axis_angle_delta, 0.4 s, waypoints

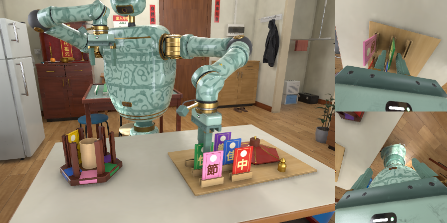R 285 -18 336, 0 0 -100, 0 -100 0, 110. L 440 506 100, 0 -1 -100, -73 -69 0, 28. Base. Camera 1059 694 403, -86 -43 -28, -45 89 0

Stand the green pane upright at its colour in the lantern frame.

right position: 0.0 0.0 0.0
left position: 0.0 0.0 0.1; rotation: 0.15 -0.93 0.33 0.1; gripper: 0.1
base: 0.0 0.0 0.0
